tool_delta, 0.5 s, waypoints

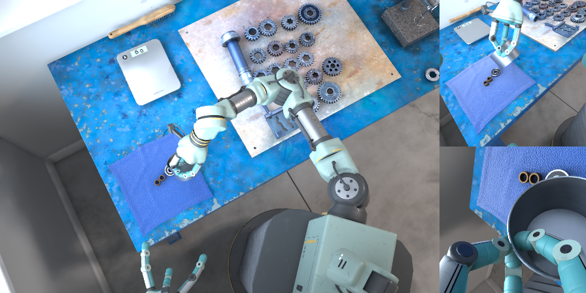R -116 1204 231, -42 79 -45, 82 54 19, 0, tips 0 -3 145, 9 6 146, -5 4 146. L -113 1048 -26, 13 44 89, 94 -34 3, 142, tips 0 82 147, 71 -41 147, -71 -41 147. Camera 1327, 1 97 25, 100 -1 0

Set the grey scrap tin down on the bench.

R613596447519557440545t500528477i464478463m536478460 L500500500500500500500
